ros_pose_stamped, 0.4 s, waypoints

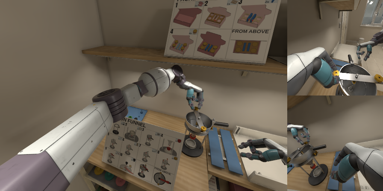R 518 -446 175, 27 71 -65, 93 -36 0, 10, tips 21 37 153, 23 80 154, 8 54 93. L 736 -259 267, -49 -16 -86, -30 95 0, 10, tips 21 -35 153, 24 -76 155, 9 -56 79. Base. Camera 139 9 695, 85 9 -52, 10 -99 0
right_pose: {position: {x: 0.5177, y: -0.4457, z: 0.1749}, orientation: {x: -0.749, y: -0.512, z: -0.345, w: 0.239}}
right_gripper: {position: 0.0099}
right_thumb: {thumb_x: 0.0210, thumb_y: 0.0367, thumb_z: 0.1532}
right_index: {index_x: 0.0232, index_y: 0.0797, index_z: 0.1545}
right_middle: {middle_x: 0.0081, middle_y: 0.0544, middle_z: 0.0928}
left_pose: {position: {x: 0.7360, y: -0.2588, z: 0.2672}, orientation: {x: 0.145, y: -0.952, z: 0.041, w: 0.265}}
left_gripper: {position: 0.0101}
left_thumb: {thumb_x: 0.0213, thumb_y: -0.0354, thumb_z: 0.1529}
left_index: {index_x: 0.0238, index_y: -0.0763, index_z: 0.1552}
left_middle: {middle_x: 0.0086, middle_y: -0.0556, middle_z: 0.0790}
base: {forward: 0.0000, left: 0.0000, turn_left: 0.000}

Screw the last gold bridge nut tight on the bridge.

right_pose: {position: {x: 0.5174, y: -0.4458, z: 0.1747}, orientation: {x: -0.749, y: -0.512, z: -0.345, w: 0.239}}
right_gripper: {position: 0.0101}
right_thumb: {thumb_x: 0.0210, thumb_y: 0.0364, thumb_z: 0.1532}
right_index: {index_x: 0.0230, index_y: 0.0795, index_z: 0.1544}
right_middle: {middle_x: 0.0080, middle_y: 0.0545, middle_z: 0.0930}
left_pose: {position: {x: 0.7361, y: -0.2586, z: 0.2680}, orientation: {x: 0.145, y: -0.952, z: 0.041, w: 0.266}}
left_gripper: {position: 0.0159}
left_thumb: {thumb_x: 0.0209, thumb_y: -0.0322, thumb_z: 0.1530}
left_index: {index_x: 0.0232, index_y: -0.0813, index_z: 0.1555}
left_middle: {middle_x: 0.0086, middle_y: -0.0561, middle_z: 0.0815}
